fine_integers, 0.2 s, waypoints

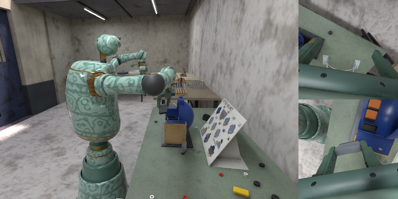R 428 -121 1024, -7 30 -95, 98 21 0, 51. L 354 338 1115, 0 0 -100, 0 100 0, 110. Base. Camera 195 -1097 1327, 14 96 -26, 99 -15 -2
42801,-12071,102411,-18159,-22417,-2823,5078,35373,33794,111521,15,-31407,-13,11000,0,0,0

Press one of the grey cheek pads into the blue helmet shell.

45469,-7802,102385,-19816,-21068,-3199,4091,35369,33815,111529,17,-31413,4,11000,-6,1,0
